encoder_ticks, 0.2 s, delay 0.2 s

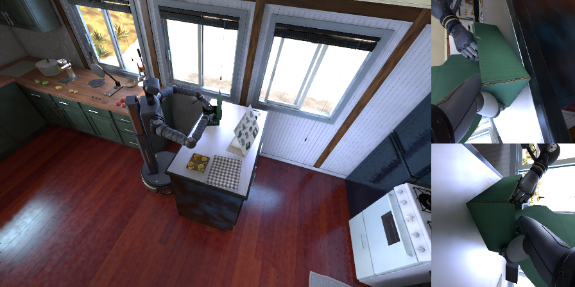R joints 83 44 -83 103 67 -38 -35, 625 -81 49, 70 -1 -71, 4 100 3, 12, tips 12 35 123, 21 64 124, 4 60 123, -13 63 121, -28 65 109. L joints 67 50 -65 100 77 -43 -61, 636 151 28, 72 0 -69, 1 100 1, 3, tips 3 -37 122, 19 -54 123, 4 -56 124, -13 -57 121, -27 -57 109. Torso joints 615. Base. Camera 195 -1512 1327, 20 65 -73, 97 -25 4
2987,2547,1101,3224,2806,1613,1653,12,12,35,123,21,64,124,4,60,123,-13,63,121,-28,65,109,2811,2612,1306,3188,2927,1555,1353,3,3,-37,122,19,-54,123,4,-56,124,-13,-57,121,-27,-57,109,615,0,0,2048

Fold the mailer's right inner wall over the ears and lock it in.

2954,2539,1092,3213,2778,1638,1657,0,19,68,107,20,51,119,4,55,121,-13,62,121,-28,64,109,2807,2603,1297,3177,2911,1555,1363,0,19,-76,103,20,-41,117,4,-49,120,-12,-52,119,-26,-56,109,615,0,0,2048
